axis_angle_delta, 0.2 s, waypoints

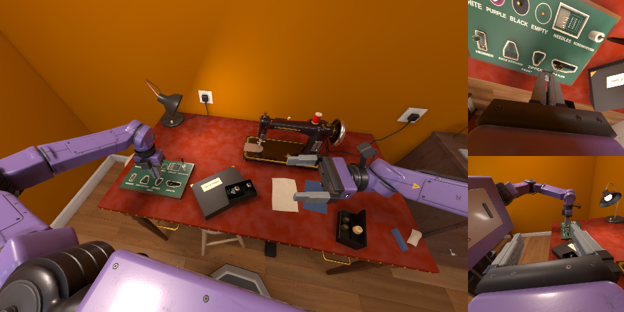R 382 -72 332, -21 97 -7, 98 22 1, 94. L 415 432 97, -13 -3 -99, 22 -98 0, 8. Base. Camera 124 20 695, 61 16 -78, 26 -97 0

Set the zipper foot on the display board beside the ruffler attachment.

right position: 0.0 0.0 0.0
left position: 0.0 2.5 -3.3; rotation: 0.02 -0.06 -1.00 8.0; gripper: 0.0
base: 0.0 0.0 0.0
